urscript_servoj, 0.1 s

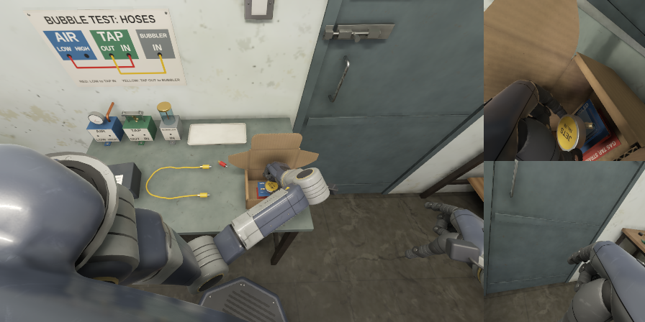R joints 27 2 1 138 27 -94 -1, 391 -242 252, 24 25 -94, 96 -16 21, 72, tips 15 -12 123, 15 105 124, 6 43 74, -10 40 66, -21 39 59. L joints -44 20 12 79 -45 -93 48, 462 95 54, -16 30 -94, -89 -46 1, 29, tips 15 -17 124, 15 -76 126, 7 -45 63, -10 -42 56, -22 -42 50. Torso joints 695. Base. Head 26 55. Camera 98 31 706, 52 25 -82, 44 -90 0
servoj([0.4712, 0.0402, 0.0168, 2.4138, 0.4706, -1.6478, -0.0101]) # right
rq_move(64) # right
set_thumb([0.015, -0.012, 0.123]) # right
set_index([0.015, 0.105, 0.124]) # right
set_middle([0.006, 0.043, 0.074]) # right
set_ring([-0.010, 0.040, 0.066]) # right
set_little([-0.021, 0.039, 0.059]) # right
servoj([-0.7640, 0.3502, 0.2015, 1.3873, -0.7842, -1.6233, 0.8400]) # left
rq_move(179) # left
set_thumb([0.015, -0.017, 0.124]) # left
set_index([0.015, -0.076, 0.126]) # left
set_middle([0.007, -0.045, 0.063]) # left
set_ring([-0.010, -0.042, 0.056]) # left
set_little([-0.022, -0.042, 0.050]) # left
set_torso([0.695])
set_base([0.000, 0.000, 0.0000])
set_head([0.4520, 0.9580])

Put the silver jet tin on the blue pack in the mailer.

rq_move(66) # right
set_index([0.015, 0.106, 0.124]) # right
set_little([-0.021, 0.040, 0.059]) # right
servoj([-0.7654, 0.3481, 0.2012, 1.3903, -0.7833, -1.6241, 0.8420]) # left
rq_move(173) # left
set_thumb([0.015, -0.015, 0.124]) # left
set_index([0.015, -0.078, 0.126]) # left
set_middle([0.007, -0.045, 0.064]) # left
set_ring([-0.010, -0.043, 0.056]) # left
set_little([-0.021, -0.042, 0.050]) # left
set_base([0.000, 0.000, -0.0001])
